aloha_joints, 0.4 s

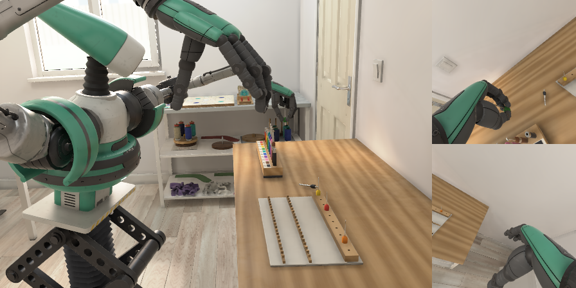R joints 8 121 31 90 114 -79 16, 482 -387 434, 0 0 -100, 100 0 0, 96, tips 15 -12 123, 21 106 124, 4 106 125, -13 107 122, -28 104 102. L joints 134 91 -107 108 75 -69 29, 513 453 224, 7 1 -100, -98 -18 -7, 4, tips 15 -37 124, 23 -55 125, 7 -56 125, -10 -43 56, -22 -42 51. Torso joints 201. Base. Camera 603 -880 522, -24 93 -28, 97 24 -5
[2.335, 1.590, -1.875, 1.883, 1.313, -1.207, 0.509, 0.04, 0.015, -0.037, 0.124, 0.023, -0.055, 0.125, 0.007, -0.056, 0.125, -0.010, -0.043, 0.056, -0.022, -0.042, 0.051, 0.144, 2.110, 0.544, 1.569, 1.992, -1.378, 0.271, 1.00, 0.015, -0.012, 0.123, 0.021, 0.106, 0.124, 0.004, 0.106, 0.125, -0.013, 0.107, 0.122, -0.028, 0.104, 0.102, 0.201, 0.000, 0.000, 0.000]

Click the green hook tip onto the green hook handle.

[2.467, 1.735, -1.928, 1.796, 1.242, -1.285, 0.434, 0.00, 0.016, -0.052, 0.119, 0.021, -0.047, 0.122, 0.006, -0.047, 0.121, -0.010, -0.043, 0.056, -0.021, -0.041, 0.051, 0.147, 2.109, 0.544, 1.571, 1.990, -1.379, 0.272, 1.00, 0.015, -0.012, 0.123, 0.021, 0.106, 0.124, 0.004, 0.106, 0.125, -0.013, 0.107, 0.122, -0.028, 0.104, 0.102, 0.201, 0.000, 0.000, 0.000]
